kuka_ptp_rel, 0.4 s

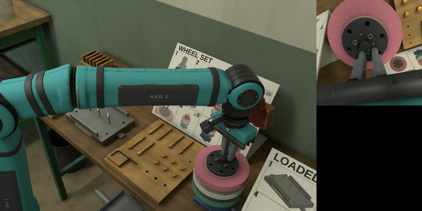R joints 57 2 92 0 85 -31, 398 -524 1008, 0 0 -100, 44 90 0, 13. Base. Camera -211 -608 1644, 70 34 -62, 44 -90 0

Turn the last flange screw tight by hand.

PTP_REL {A1 -0.25, A2 -0.27, A3 0.36, A4 -0.16, A5 -0.09, A6 -33.55}
GRIP(13.6)
